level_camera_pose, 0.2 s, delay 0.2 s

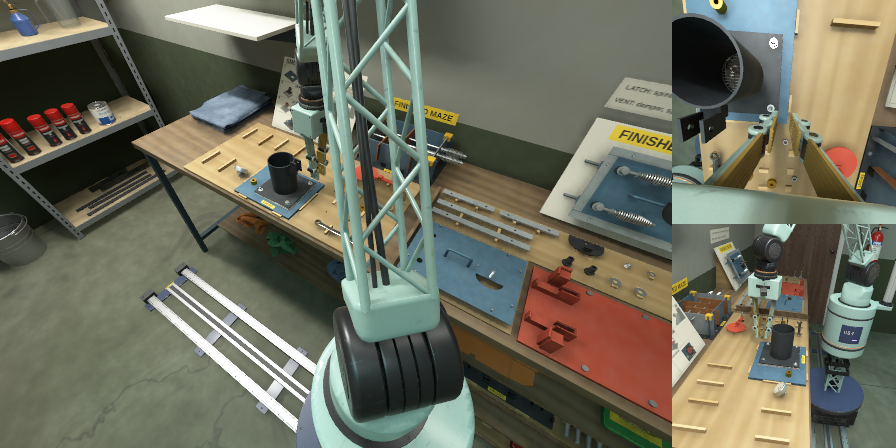R -63 603 793, -1 100 0, 61 0 79, 24. Base. Camera 678, 0 74 67, 100 0 0
R484651448499600500561500579024 B500500500

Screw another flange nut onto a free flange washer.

R492650442500600500502500600024
